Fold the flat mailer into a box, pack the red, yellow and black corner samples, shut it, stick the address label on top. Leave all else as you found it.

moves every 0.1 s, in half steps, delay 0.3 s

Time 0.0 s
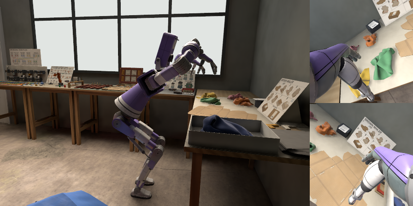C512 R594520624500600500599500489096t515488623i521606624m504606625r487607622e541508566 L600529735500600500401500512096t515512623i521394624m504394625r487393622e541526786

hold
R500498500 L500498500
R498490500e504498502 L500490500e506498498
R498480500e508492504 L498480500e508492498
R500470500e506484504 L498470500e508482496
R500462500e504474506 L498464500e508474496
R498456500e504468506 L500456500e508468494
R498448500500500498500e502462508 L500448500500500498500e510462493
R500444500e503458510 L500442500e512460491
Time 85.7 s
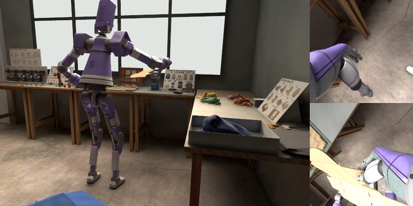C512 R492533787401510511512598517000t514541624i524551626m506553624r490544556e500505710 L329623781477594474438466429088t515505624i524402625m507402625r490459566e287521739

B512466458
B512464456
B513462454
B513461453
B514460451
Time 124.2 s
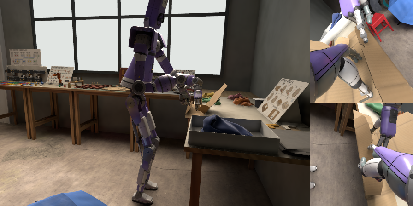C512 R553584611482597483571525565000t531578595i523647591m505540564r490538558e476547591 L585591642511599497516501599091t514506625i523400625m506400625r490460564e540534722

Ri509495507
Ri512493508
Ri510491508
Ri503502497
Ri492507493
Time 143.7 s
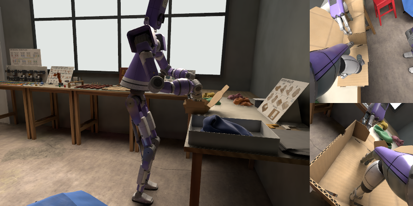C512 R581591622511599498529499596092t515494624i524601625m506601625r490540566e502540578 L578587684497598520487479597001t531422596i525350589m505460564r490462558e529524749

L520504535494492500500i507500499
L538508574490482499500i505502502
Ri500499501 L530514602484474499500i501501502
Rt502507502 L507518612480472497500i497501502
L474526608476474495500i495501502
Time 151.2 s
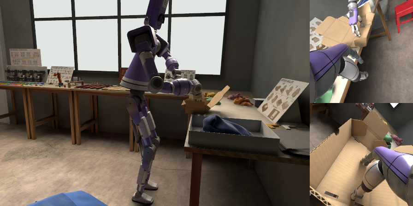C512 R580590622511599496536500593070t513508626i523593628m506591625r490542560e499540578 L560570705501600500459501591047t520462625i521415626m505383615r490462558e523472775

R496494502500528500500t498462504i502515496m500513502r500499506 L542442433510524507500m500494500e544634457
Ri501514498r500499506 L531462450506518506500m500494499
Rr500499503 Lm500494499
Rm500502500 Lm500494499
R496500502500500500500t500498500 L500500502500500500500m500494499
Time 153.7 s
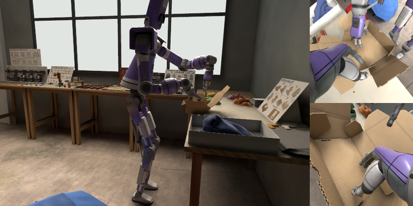C512 R577588623502600494597500526068t515505624i523588626m506588625r490540566e483548594 L604555662505591540530460587066t520461625i521415626m504346602r490462558e565510718

R500502500500538500500e507502516 L500524500
R500502502500538500500e509500514
R498504502500536500500e511500513
R500510502500524500500e510498503
R500518500e508500492
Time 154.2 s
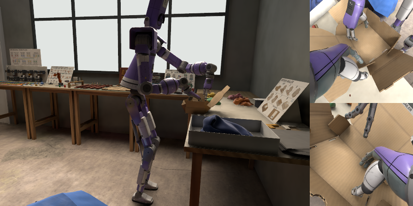C512 R576588623500600495600500492068t515505624i523588626m506588625r490540566e484549598 L605568662506591540530460587066t520461625i521415626m504346602r490462558e563514717

R500520498500502500500e507498484
R498524500e505498484
hold
R496520498
Rt501502500
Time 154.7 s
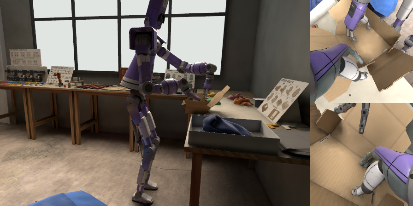C512 R577591624500600495597499478068t515505624i523588626m506588625r490540566e486548597 L605568662506591540529460587066t520461625i521415626m504346602r490462558e563514717

Ri502502499
hold
R496520498i502502500
Rt501502501
Rt502503501
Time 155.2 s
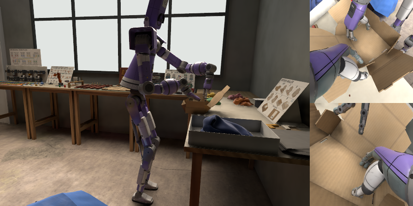C512 R577591624500600495597499478069t514504624i523588625m506588625r490540566e486548596 L604568662506591540529460587066t520461625i521415626m504346602r490462558e563514717

hold
L502498498
Rt502503501
hold
Rt502504501i501502501
hold
L502510498
L502530492
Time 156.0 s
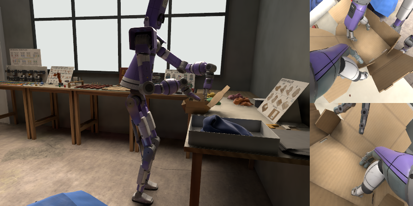C512 R577591624499600495597500478069t515504625i524588625m506588625r490540566e486548596 L604568662506591540529460587066t520461625i521415626m504346602r490462558e563514717

L499546488502500500500
Rt502504500 L499546488
L499538488
L499534488
Ri501503499 L495526486500498500500
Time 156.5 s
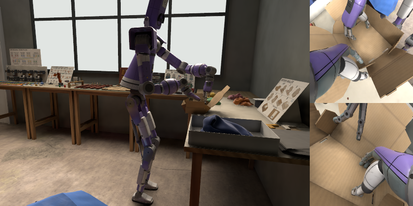C512 R577591624500600495597499478068t515505625i524588626m506588625r490540566e486548596 L604575660506591541529459586066t520461625i521415626m504346602r490462558e562516714

L487518485502494500500
L483508483504490500500
Rt502505500 L479504483504490498500t501499500
L483502485504490498500t501500500
L490502493502494500500
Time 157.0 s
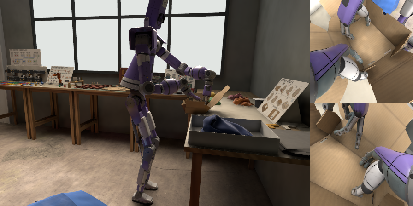C512 R577591624499600495597500478069t515505624i524588625m506588625r490540566e486548596 L601581656505590543526458587066t520462625i521415626m504346602r490462558e561519711

hold
Rt503505501
Ri501502501
hold
hold
L502502500
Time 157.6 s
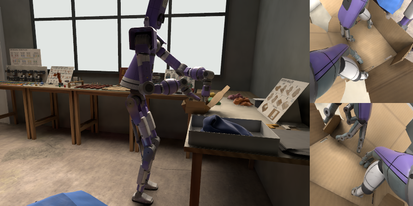C512 R577591624500600495598499478069t515505624i524588625m506588625r490540566e486548596 L598581655503590544522456587066t520462625i521415626m504346602r490462558e560520710

hold
Ri500502500
L502502500t499500500
hold
Li500506500
Rt503506500 Li500513501
Li501515499
Ri501502499 Li501518497
Li500518495
Li499517494
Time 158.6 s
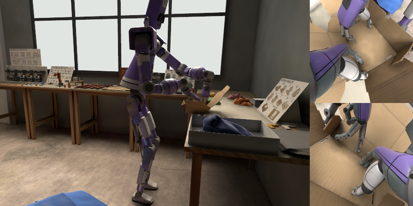C512 R577591624500600495598499478068t515505624i524588626m506588625r490540566e486548596 L598581655503590544522456587061t520462625i521425626m504346602r490462558e560520711

Li498516493
Lt501499500i498515492
Rt503506501 Lt502494497i499515491
Ri500501501 Lt502492497i500514491
Lt503490496
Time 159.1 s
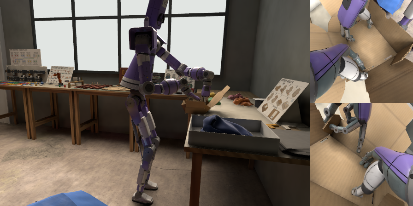C512 R577591624499600495598500478069t515505624i524589625m506588625r490540566e486548596 L599581655503590544522456587051t519463625i521448620m504346602r490462558e560520711

Rm500500501 Lt503486495
hold
L500500502
L488506503500502492500
L474512506499502484500
Rm500500499 L466516504497498476500
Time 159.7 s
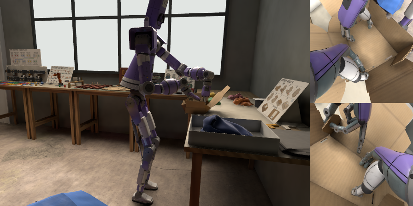C512 R577591624500600495598499478069t515505624i524588626m506588626r490540566e486548596 L599582654503590543522457588050t521463624i520450618m504346602r490462558e560520711

Rt503507500 L468518502492494474500
L472518498492490472500
Rt504507500i501502500 L478520495494490474500
Rm500500501 L486528495499494482500
L492534496504498492500
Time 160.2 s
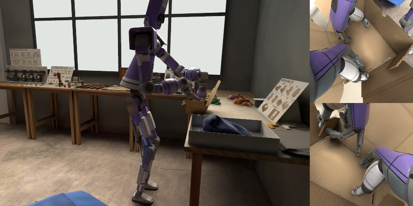C512 R577591624500600495598499478068t515505624i524588626m506588625r490540566e486548596 L593584655518590539512458590050t521463624i520451618m504346602r490462558e553525721

L498528500506500500500t502486495
Lm501500499
L500524502m503498497
Rt504506501 Lm506499498
Ri500499500 Lt500485495m508501500
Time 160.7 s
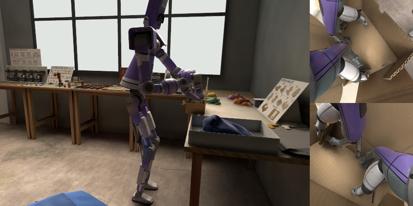C512 R576591624500600495598499478068t515506624i524590625m506589625r490540566e486548596 L591587654527589537504461592050t522464624i520452617m502346601r490462558e549527723

Rt504505501 Lt499485495m511504504
R500518498t504503501i500501500m500502500
R498496492t504497501i500508500m501509500e507496478
R497466486t504489500i500515499m501517499e512492463
R503428486500498494500t501485499i500514499m500516499e512492465
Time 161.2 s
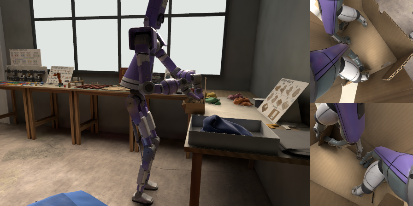C512 R576591624499600495598500478068t515506625i524589625m506588625r490540566e486548596 L591588653527589536504462592051t523465624i520453616m503345599r490462558e549527723

R504404494501494490500t497489499i500506500m500506500
R504396498503488482500i500499501
R506396496502486472500
R518410493502488464500t499500500m499501500
R531430488498492462500
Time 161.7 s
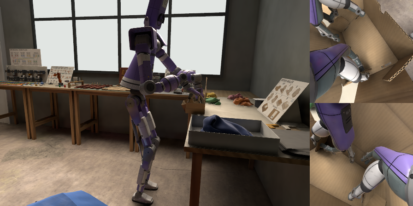C512 R576576622504600495598495480096t517491624i524605625m507604625r490540566e488547589 L591588653527589536503462592051t522465624i520453616m504345599r490462558e549527723

R547450485496498462500
R555464483496500464500m500501499
R541480488497500476500m500502499
R516492493e503496490
R481490491507496510500m500504499
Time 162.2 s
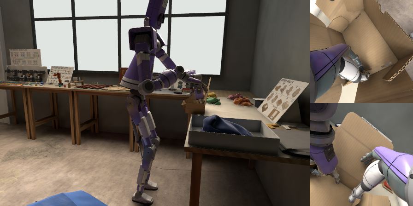C512 R584556619535594495593465487096t515491624i524603625m506602626r490540566e486546584 L592588653527589537503461592051t522465624i520453616m505345599r490462558e550527723

R457480482515490523500m500505500
R444478471522486529500m500504500
R446480461524486531500
R457486444528490530500
R468490428532494528500m500499500
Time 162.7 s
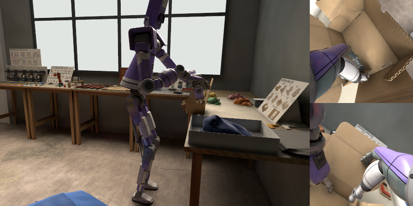C512 R582552616533594502594467489096t515491624i524603625m506604625r490540566e485543576 L592588653526589537503461592051t522465624i520453616m505345599r490462558e550527723

R471496410531500524500m500498500
R470498400529504518500
R463504410520514505500
R456510432507522490500
R453520455499528478500
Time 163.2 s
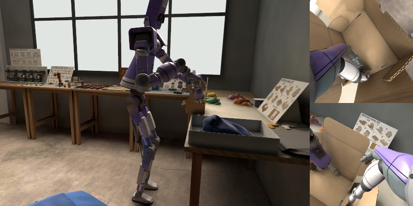C512 R571549600511596528599492490096t515491624i524603625m506604625r490540566e476532558 L592588653526589536503462592051t522465624i520453616m505345599r490462558e549527723

R460522468494530474500
R462526474494532474500
R463528476494532474500
R463532480494532472500
R463536482492530472500
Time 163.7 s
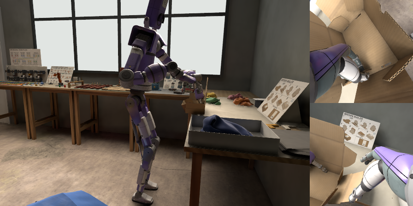C512 R561552586529591528593480469096t515491624i524603625m506603625r490540566e450531566 L592588653526589536503462592051t522465624i520453616m505345599r490462558e549527723

R461550488493526476500
R462568494495522482500
R471582510497514490500
R483588523
R496576530
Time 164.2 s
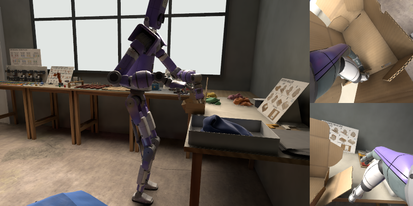C512 R552561581554583513576458449096t515491624i524603625m506603625r490540566e432533596 L592588653526589536503462592051t522465624i520453616m505345599r490462558e549527723

R502560530
R503534520
hold
hold
hold
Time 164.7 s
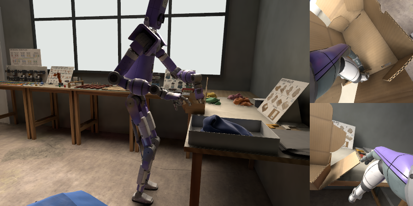C512 R548579587557581510572456447096t515491624i524603625m506603625r490540566e432534609 L592588653526589536503462592051t522465624i520453616m505345599r490462558e549527723

R502502500
Re497498480
Re496496464
Re491494456
Re494494458
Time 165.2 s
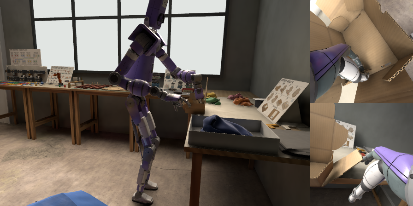C512 R548580587557581510572456447096t515491624i524603625m506603625r490540566e432534608 L592588653526589536503462592051t522465624i520453616m505345599r490462558e549527723

Re497494454
Re499492448
Re502490440
Re506488432
Re512486423
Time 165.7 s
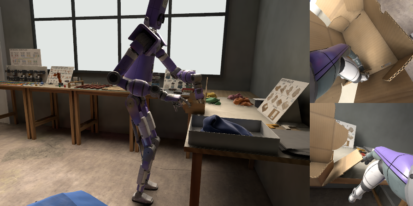C512 R548580587557581510572456447096t515491624i524603625m506603625r490540566e431532596 L592588653526589536503462592051t522465624i520453616m505345599r490462558e549527723

Re519482413
Re529478406
R504500500e540474399
R502502498e539476418
Re524486457
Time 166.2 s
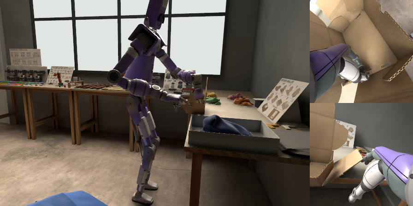C512 R548580587557581510572456447096t515491624i524603625m506603625r490540566e435528576 L592588653526589536503462592051t522465624i520453616m505345599r490462558e549527723

hold
hold
Re505498490
Re522490467
Re537482450
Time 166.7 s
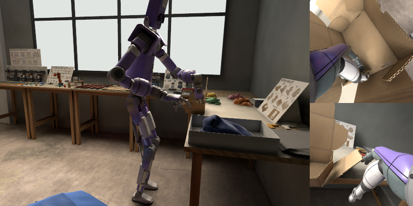C512 R548580587557581510572456446096t515491624i524603625m506603625r490540566e440525566 L592588653526589536503462592051t522465624i520453616m505345599r490462558e549527723

Re547478443
R502502500e547480449
Re547482455
Re548480459
Re548480463
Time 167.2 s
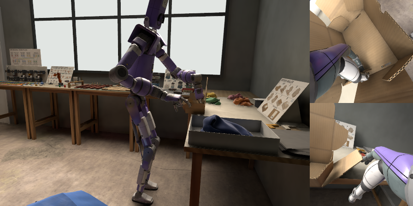C512 R549580587557581510572456447096t515491624i524603625m506603625r490540566e449521555 L592588653527589536503462592051t522465624i520453616m505345599r490462558e549527723

Re544484469
R508504508502508502500e532508494
R515504523504518504500e519536525
R516500541498524498500e507564556
R511492553485524489500e500576576
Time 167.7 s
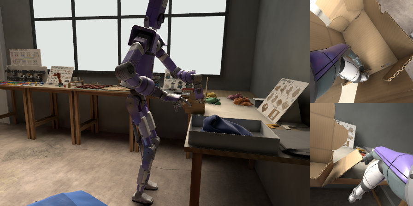C512 R548580587557581509572456446096t515491624i524603625m506603625r490540566e459518547 L592588653527589536503462592051t522465624i520453616m505345599r490462558e549527723

R509488560479524485500
R513482559479522485500
R519482555481518491500
R527482547486508497500
R538484530494492504500
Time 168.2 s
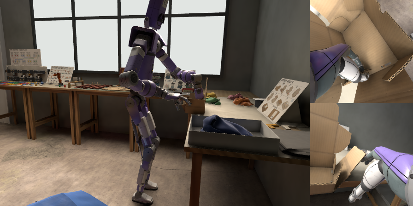C512 R552578599563577490556446437096t515491624i524603625m506603625r490540566e461536566 L592588653527589536503462592051t522465624i520453616m505344598r490462558e549527723

R547488511501476510500
R550490501498468508500
R548492503494464502500
R532498504494474498500
Rt502503501i500499500m500498500
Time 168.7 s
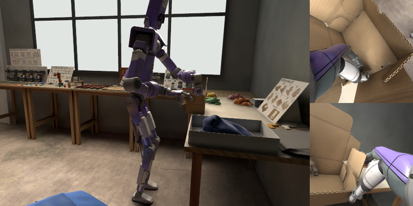C512 R560574607563577488559442444096t514490624i524603625m506603625r490540566e467539569 L592588653527589536503462592051t522465624i520453616m505344598r490462558e549527723

Rt502508502i500497501m500495501r500500498
R504502500r500500497
Rt502509502i500496500m500495500r500500497
R504500500i500496500r500500497
Rt501508502i500497500m500497500r500500497
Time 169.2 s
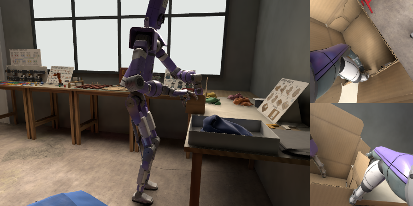C512 R565573608564576494567441455095t514491624i524601626m506600626r490540565e469537565 L592588653527589536503462592051t522465624i520453616m505344598r490462558e549527723

Rt501505501i500499500m500499500
R506500502496490498500t502504501i500501500r500501498
R510500505494474494500t502503501m500501500r500501500
R512502507490466495500t502502501m500502500
R513504509490464499500r500500502
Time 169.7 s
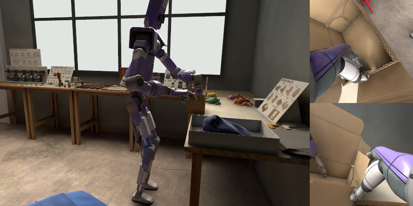C512 R565573608564576495567440456088t513493624i523597626m506596625r490540560e469537564 L592588653527589536503462592051t522465624i520453616m505344598r490462558e549527723

R513508511488464503500r500500502
R513510511486466507500t501504501i501501500r500500502
R513514511482468509500r500500502
R513516511481470513500
R515520509479474517500
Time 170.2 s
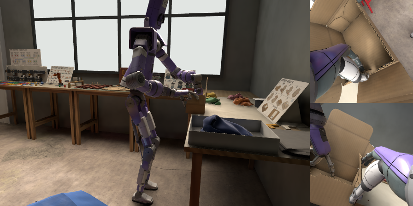C512 R567574611564576506576437483093t515490624i522598626m506597625r490541562e472530555 L592588653527589536503462592051t522465624i520453616m505344598r490462558e549527723

R515520509477482519500t499504501
R514518507473492520500r500500501
R514516507469500520500
R512514505467506520500e547516521
R512514503467508518500e546520527
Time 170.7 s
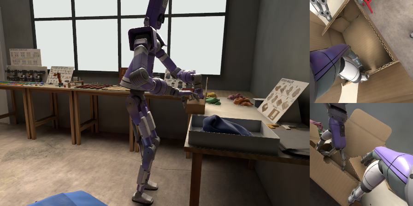C512 R569577613551586504585448509094t517489623i522599626m506597625r490541564e480527552 L592588653527589536503462592051t522465624i520453616m505344598r490462558e549527723

R512516501465508518500e544522533
R510520501467508520500e542522538
R512520499469510524500
R512520497476512527500
R510516495485514525500
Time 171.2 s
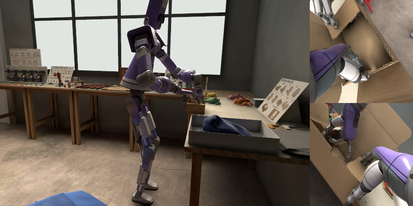C512 R570580614536590477593467516095t518488623i523599626m506598625r490541564e491532559 L592588653527589536503462592052t522465624i520453616m505344598r490462558e549527723

R506510494495516518500
R502506494501518514500
R502504494505520512500
R502504496505520512500
R500504498505520512500
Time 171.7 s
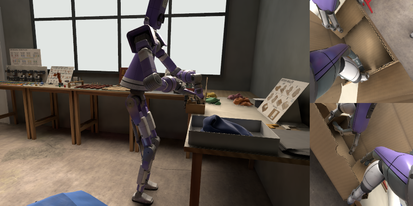C512 R571583614516591462599486509096t517488623i523598626m506599625r490541564e498536566 L592588653527589536503462592052t522465624i520453616m505344598r490462558e549527723

R500504496505522512500
R498504494503522510500
R498504494503522510500
R498504494503524510500
R498506492502524508500
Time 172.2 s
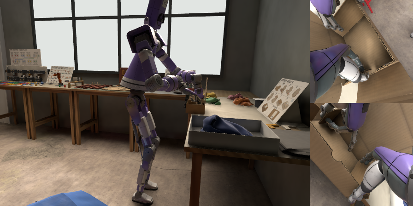C512 R570583614503594465599494492095t515490624i523598626m507602625r490541564e500538571 L592588653527589536503462592052t522465624i520453616m505344598r490462558e549527723

R497506490500522508500
R497506490500518506500
hold
hold
R498510492
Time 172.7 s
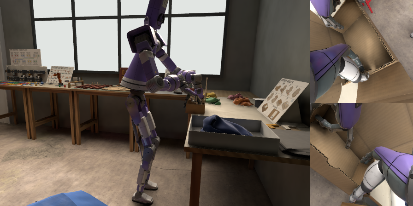C512 R569583613492594467597500476095t514491624i523598626m510603624r490541564e501540576 L592588653527589536503462592052t522465624i520453616m505343597r490462558e549527723

R497516490
R495520490
R495522490498506504500e502500500
R495524488
R497522486
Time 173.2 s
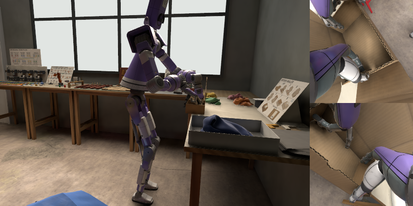C512 R569584614492594468597500475095t514491624i523598626m510602624r490541564e501540576 L592588653527589536503461592052t522465624i520453616m505343597r490462558e549527722

R497524486
R495526486500508504500
R495526486
hold
hold
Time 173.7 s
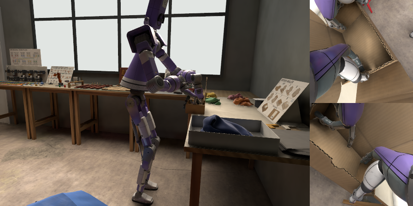C512 R569586614492594467597499474095t514490623i523598626m510602624r490541564e501540577 L592588653527589537503461592052t522465624i520453616m505343596r490462558e549527722

R495524484
R495512486
R497500488502502506500
R498488494506498504500
R498478500510496499500
R498482502508498500500
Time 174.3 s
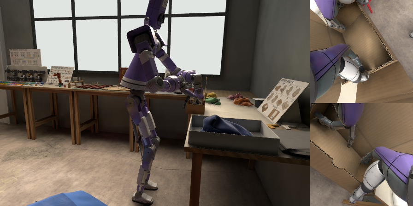C512 R568585614491594468597500474095t514491624i523598626m510603624r490541565e501540576 L592588653527589536503462592052t522465624i520453616m505343596r490462558e549528723

Rt500499500i500504499m498503500
Rt500501500i500501499m499499500
hold
hold
R502504494498504500500i500499500
